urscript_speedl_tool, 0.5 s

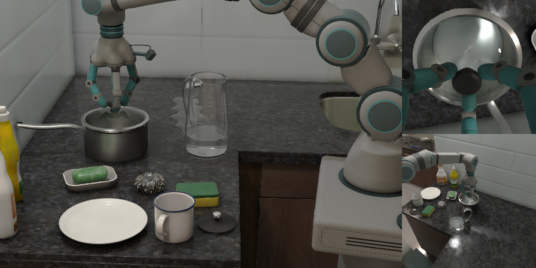R -216 621 1646, 0 100 0, -73 0 -69, 34, tips 0 -28 178, 21 12 178, -25 14 178. Camera 763, 1 39 92, 100 -2 0

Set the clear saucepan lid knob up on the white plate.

speedl(in_tool([0.026, 0.022, -0.080, 0.00, 0.00, 0.12]), a=5)
rq_move(228)
set_thumb([0.000, 0.000, 0.000])
set_index([-0.003, -0.002, -0.001])
set_middle([0.000, 0.000, 0.000])
